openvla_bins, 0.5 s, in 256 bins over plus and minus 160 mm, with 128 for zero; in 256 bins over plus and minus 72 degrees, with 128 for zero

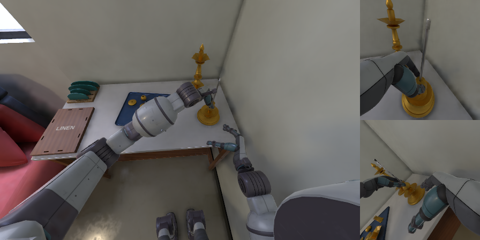R 201 79 626, -66 -35 67, 73 -52 45, 119, tips 21 -14 152, 30 130 154, 6 130 155. L 185 -97 704, 57 49 66, -5 82 -57, 9, tips 21 -37 153, 23 -77 155, 9 -55 79. Camera 650, 0 -57 -82

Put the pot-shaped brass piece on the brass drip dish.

128 128 128 128 128 128 255 128 128 128 128 128 128 128 128 128 128 130 132 128 128 128 0 129 128 128 128 128 128 128 128 128
